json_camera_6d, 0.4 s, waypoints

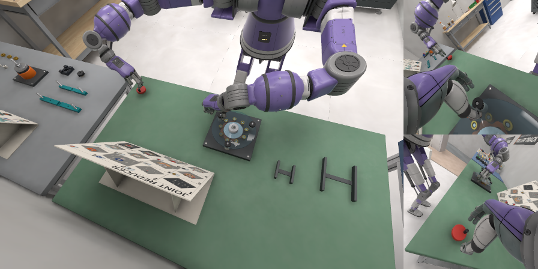R -326 -250 878, 8 48 87, 85 42 -31, 59, tips 15 10 124, 24 84 125, 7 83 126, -10 40 66. L 58 -90 772, 8 47 88, 76 55 -36, 54, tips 16 -8 125, 24 -77 126, 6 -77 125, -10 -40 66. Base. Camera 696, -8 -48 -88
{"right": {"position": [-0.326, -0.250, 0.878], "rotation": [0.517, -0.770, 0.375, 0.853, 0.422, -0.309], "gripper": 0.059, "thumb": [0.015, 0.010, 0.124], "index": [0.024, 0.084, 0.125], "middle": [0.007, 0.083, 0.126], "ring": [-0.010, 0.040, 0.066]}, "left": {"position": [0.058, -0.090, 0.772], "rotation": [0.651, -0.690, 0.316, 0.755, 0.546, -0.363], "gripper": 0.054, "thumb": [0.016, -0.008, 0.125], "index": [0.024, -0.077, 0.126], "middle": [0.006, -0.077, 0.125], "ring": [-0.010, -0.040, 0.066]}, "base": [0.000, 0.000, 0.000]}

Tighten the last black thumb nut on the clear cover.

{"right": {"position": [-0.326, -0.250, 0.878], "rotation": [0.516, -0.770, 0.375, 0.852, 0.421, -0.310], "gripper": 0.059, "thumb": [0.015, 0.009, 0.124], "index": [0.024, 0.084, 0.125], "middle": [0.007, 0.084, 0.126], "ring": [-0.010, 0.040, 0.066]}, "left": {"position": [0.058, -0.119, 0.789], "rotation": [0.653, -0.687, 0.318, 0.754, 0.548, -0.363], "gripper": 0.041, "thumb": [0.016, -0.023, 0.123], "index": [0.024, -0.077, 0.126], "middle": [0.006, -0.077, 0.125], "ring": [-0.010, -0.040, 0.066]}, "base": [0.000, 0.000, -0.001]}
